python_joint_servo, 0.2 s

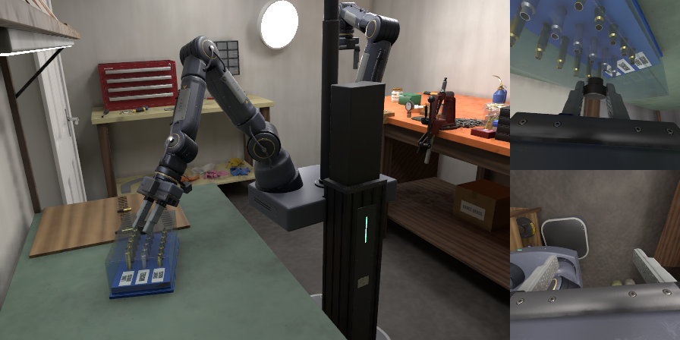R joints 51 -12 38 79 -12 106 -17, 302 -346 408, 0 0 -100, 0 -100 0, 110. L joints 62 15 -61 115 -75 -19 -92, -132 659 111, -27 61 -74, -92 -40 0, 31. Torso joints 527. Base. Camera -1065 839 547, 84 -45 -31, -48 -87 -4
right.servo_j([0.882, -0.218, 0.665, 1.387, -0.215, 1.843, -0.290])
right.gripper.move(0.110)
left.servo_j([1.087, 0.258, -1.058, 2.000, -1.309, -0.333, -1.610])
left.gripper.move(0.031)
torso.move(0.527)
base.move(0.000, 0.000, 0.000)

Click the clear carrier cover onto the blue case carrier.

left.servo_j([1.090, 0.278, -1.063, 2.006, -1.262, -0.351, -1.644])
left.gripper.move(0.000)
